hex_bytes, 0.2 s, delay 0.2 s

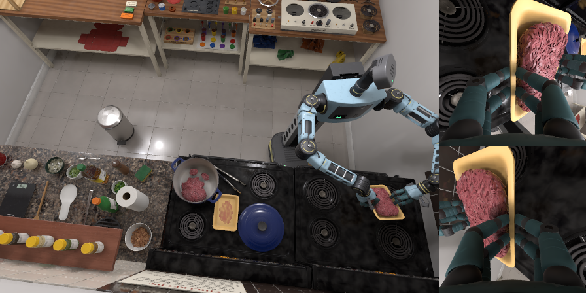R 811 1321 190, 59 76 -27, -81 54 -23, 2, tips 19 -10 129, 19 8 130, -19 8 130, -19 -10 130. L 948 1319 195, -55 77 -32, -83 -53 17, 2, tips 19 10 130, 19 -8 130, -19 -8 130, -19 10 130. Base. Camera 1490, -1 93 37, 100 1 0

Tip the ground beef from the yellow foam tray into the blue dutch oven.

8367D67DE8088207D2FFF80080080080080080080080080080080080083180C7D07FB82C816FFF800800800800800800800800800800800800800800800
